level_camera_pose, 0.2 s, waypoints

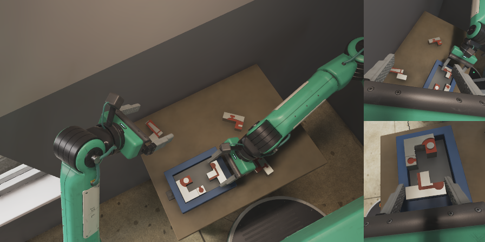R 19 914 200, -61 74 -29, -43 0 90, 75. L -143 640 264, 49 70 51, 72 1 -70, 110. Camera 981, -10 92 38, 99 10 0
R505728300439574471457500590075 L464660316549570551572501430110

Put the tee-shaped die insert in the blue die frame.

R505732300439573470456500590064 L464660316550570551571500430110
